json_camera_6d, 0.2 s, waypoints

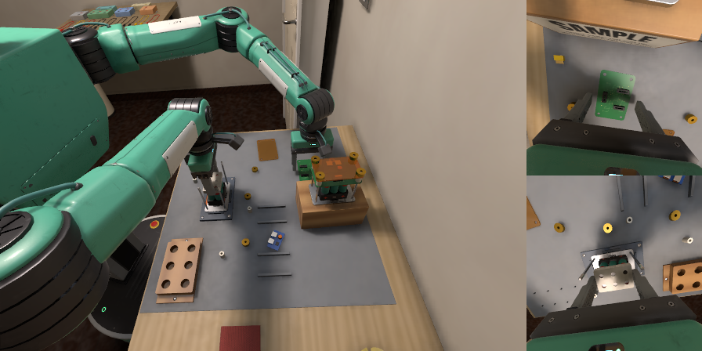R -137 13 674, 7 66 75, 1 75 -66, 65. L 141 -31 765, 7 66 75, -100 7 4, 80. Base. Camera 592, -7 -66 -75
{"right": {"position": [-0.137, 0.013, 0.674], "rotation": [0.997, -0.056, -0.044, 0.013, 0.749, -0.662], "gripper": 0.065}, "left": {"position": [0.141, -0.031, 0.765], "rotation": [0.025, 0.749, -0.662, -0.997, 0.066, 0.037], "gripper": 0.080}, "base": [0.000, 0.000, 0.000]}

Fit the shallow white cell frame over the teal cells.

{"right": {"position": [-0.137, 0.016, 0.678], "rotation": [0.997, -0.056, -0.043, 0.013, 0.750, -0.662], "gripper": 0.055}, "left": {"position": [0.141, -0.031, 0.765], "rotation": [0.025, 0.749, -0.662, -0.997, 0.066, 0.037], "gripper": 0.080}, "base": [0.000, 0.000, 0.000]}
